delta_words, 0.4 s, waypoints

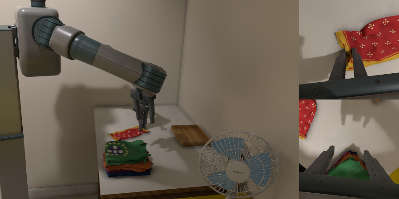R 9 567 1378, 14 99 3, 78 -9 -62, 80. L -6 745 1667, -3 100 -2, -83 -3 -55, 16. Base. Camera 1539, 2 32 95, 100 -5 0

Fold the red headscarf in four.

R right 0 tipaway 0 L left 3 near 2 tipaway 0 close 7 B500500500
